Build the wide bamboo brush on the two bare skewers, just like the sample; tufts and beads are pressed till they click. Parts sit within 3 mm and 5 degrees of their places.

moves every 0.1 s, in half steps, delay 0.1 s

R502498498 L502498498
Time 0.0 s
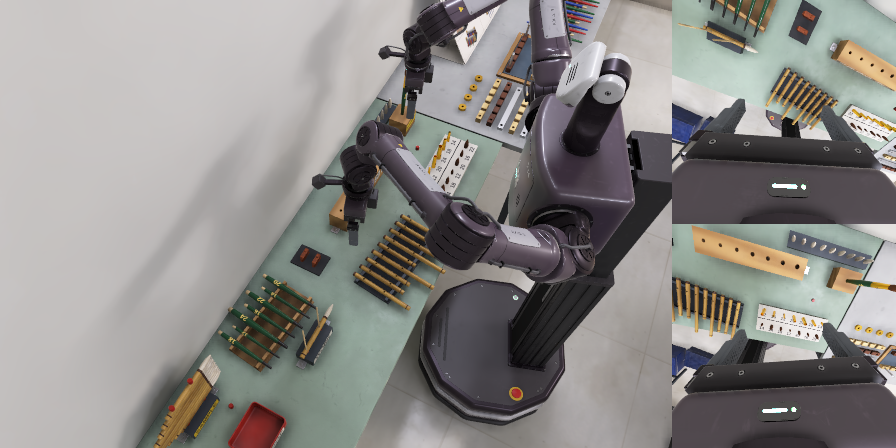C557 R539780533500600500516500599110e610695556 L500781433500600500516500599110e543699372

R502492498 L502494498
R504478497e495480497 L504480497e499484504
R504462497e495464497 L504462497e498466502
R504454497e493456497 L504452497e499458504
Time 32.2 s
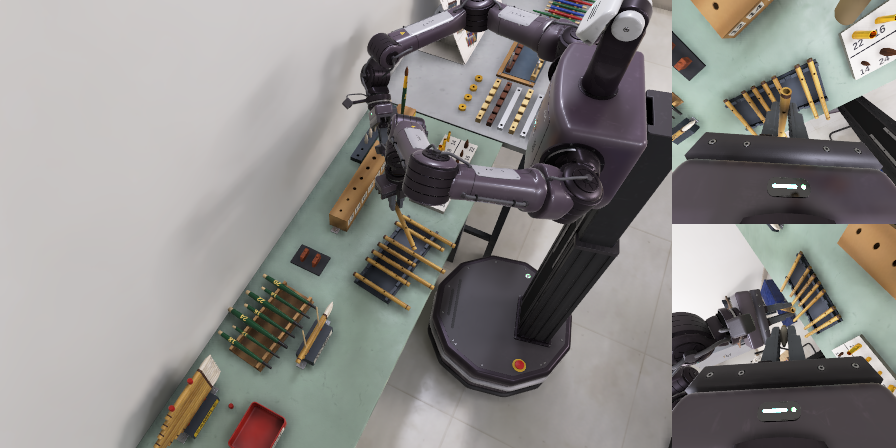C557 R521797496514556418487583555010e584740578 L527820472501600496593500536013e536713414

R512518459 L493458504522528506500
R507512476 L496474503513518504500
R504506489 L500488502
L502494502502504500500
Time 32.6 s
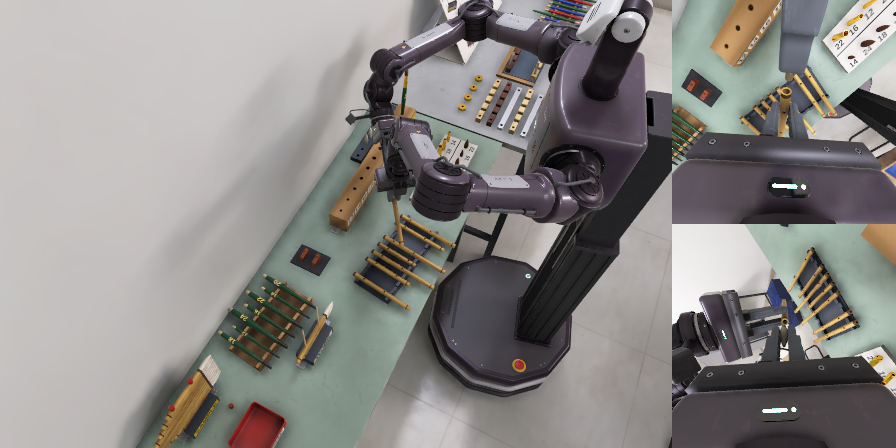C557 R523801488514553417487585552010e584746576 L526812473498599510598500517013e539707402

hold
R504498499 L502498500
hold
hold
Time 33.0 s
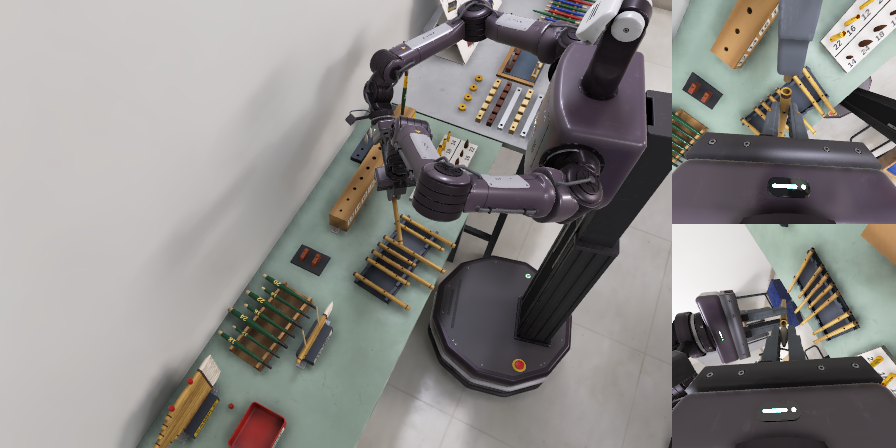C557 R523801488514553417487585552010e584746576 L526811473498599511599500516013e540707401

hold
hold
R502500502 L502500500
L502500502
R502498502
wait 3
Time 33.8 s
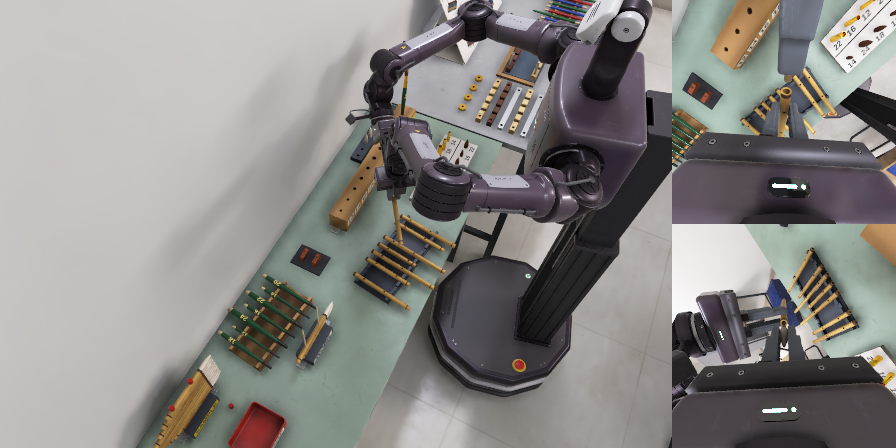C557 R523801488514553417487585552010e584746576 L526811474498599511599500516013e539707401

R503502493
R504506489
R505508483
R506510480
R507508482
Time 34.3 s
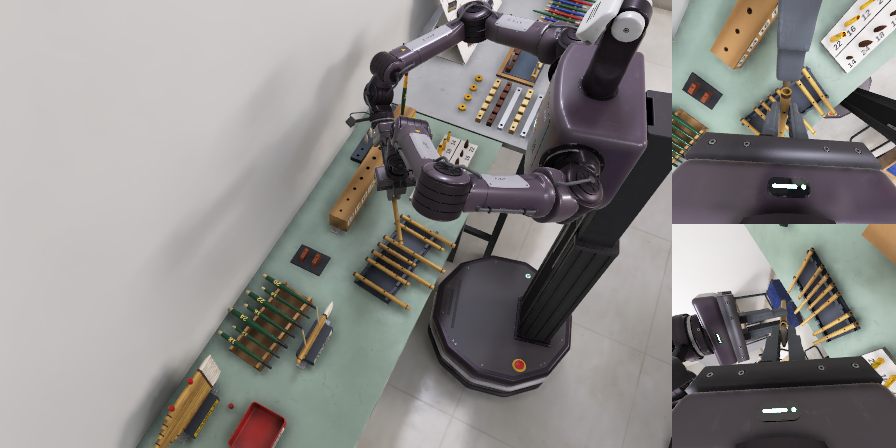C557 R523802486514553417487585552010e583748575 L526811474498599511599500516013e539707401

R506506489
R505502493
hold
hold
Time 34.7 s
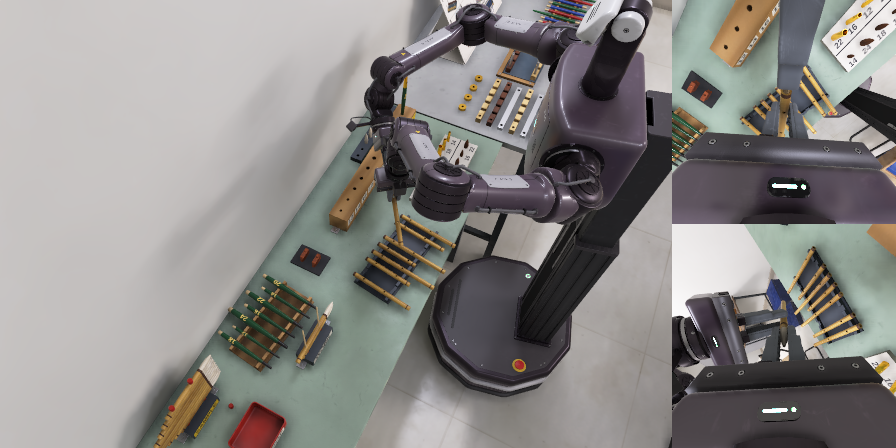C557 R524804484514553417487584552010e583749574 L526812473499599511599500517013e539707401

hold
R507504493e493496495 L501494504502500502500
R509508486 L500490508
R511510484500498500500 L499488515505500503500
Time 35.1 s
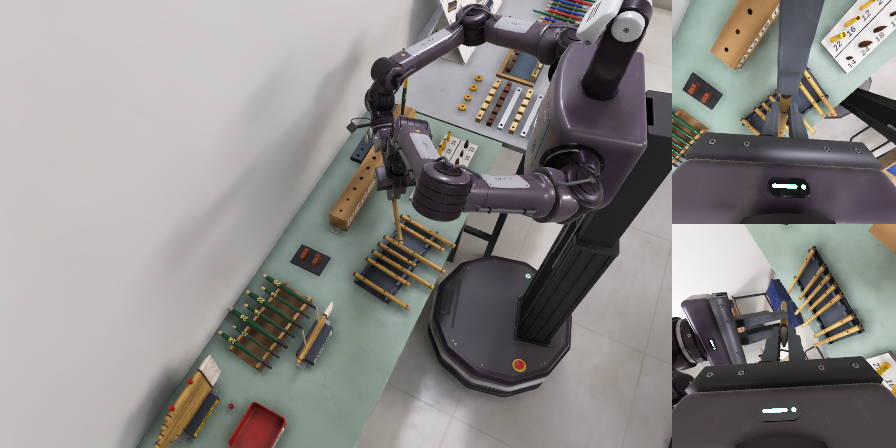C557 R524804483514553416487585552010e583748574 L526811474498599511599500516013e539707401

R513512481 L496482523509500504500
R513510481
L494480524509502502500
R513510481500498498500
